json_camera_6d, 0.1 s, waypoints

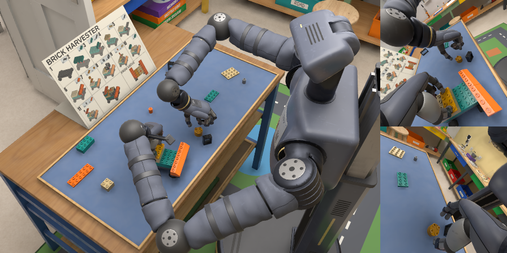R 31 -14 1391, 0 64 77, 98 -14 11, 49, tips 15 15 124, 24 79 125, 6 79 125, -10 40 67, -21 39 60. L -111 71 1279, 4 66 75, -26 73 -63, 20, tips 16 -24 124, 15 -75 125, 7 -45 63, -10 -43 56, -22 -41 51. Base. Camera 1859, 0 -65 -76
{"right": {"position": [0.031, -0.014, 1.391], "rotation": [-0.176, -0.753, 0.634, 0.984, -0.137, 0.111], "gripper": 0.049, "thumb": [0.015, 0.015, 0.124], "index": [0.024, 0.079, 0.125], "middle": [0.006, 0.079, 0.125], "ring": [-0.010, 0.040, 0.067], "little": [-0.021, 0.039, 0.060]}, "left": {"position": [-0.111, 0.071, 1.279], "rotation": [0.966, 0.168, -0.198, -0.257, 0.732, -0.631], "gripper": 0.020, "thumb": [0.016, -0.024, 0.124], "index": [0.015, -0.075, 0.125], "middle": [0.007, -0.045, 0.063], "ring": [-0.010, -0.043, 0.056], "little": [-0.022, -0.041, 0.051]}, "base": [0.000, 0.000, 0.000]}

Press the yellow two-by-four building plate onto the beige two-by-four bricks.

{"right": {"position": [0.032, -0.014, 1.391], "rotation": [-0.169, -0.752, 0.637, 0.986, -0.131, 0.106], "gripper": 0.049, "thumb": [0.015, 0.014, 0.124], "index": [0.023, 0.078, 0.125], "middle": [0.006, 0.079, 0.125], "ring": [-0.010, 0.040, 0.067], "little": [-0.021, 0.039, 0.060]}, "left": {"position": [-0.111, 0.072, 1.280], "rotation": [0.966, 0.170, -0.197, -0.257, 0.729, -0.634], "gripper": 0.005, "thumb": [0.016, -0.033, 0.122], "index": [0.016, -0.065, 0.124], "middle": [0.007, -0.045, 0.064], "ring": [-0.010, -0.043, 0.056], "little": [-0.021, -0.042, 0.052]}, "base": [0.000, 0.000, -0.001]}
